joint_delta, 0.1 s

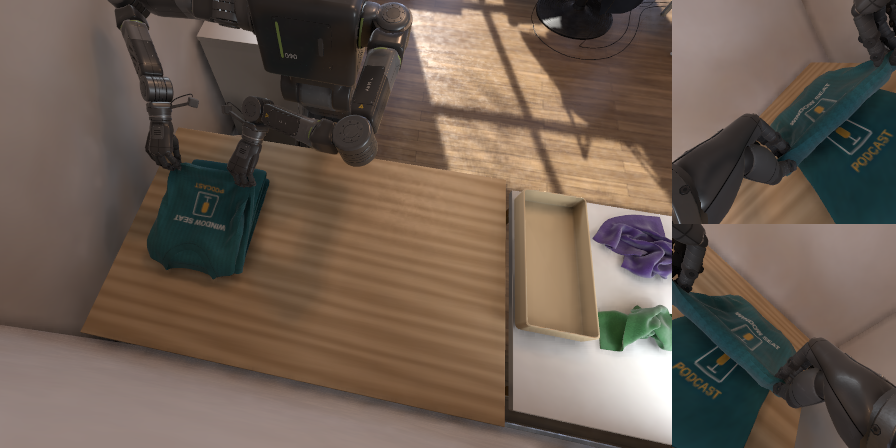R joints -46 85 25 129 -140 37 -133, 381 -348 169, 17 3 -99, 97 19 17, 0, tips 16 36 125, 20 52 126, 3 51 126, -13 47 122, -28 49 109. L joints 81 0 -104 108 30 -88 102, 381 -130 164, 17 -4 -98, -96 23 -17, 3, tips 17 -33 125, 22 -52 126, 5 -52 127, -13 -47 122, -27 -49 110. Torso joints 371. Base. Camera 840 287 1070, -39 -11 -92, -24 97 -1

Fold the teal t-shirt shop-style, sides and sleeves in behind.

R498493498501495499497499t504539480i498477489m502488493r500501500l500500500 L494499499501495496508497t503459480i496524488m500515492r500499500l500500500 B500500500
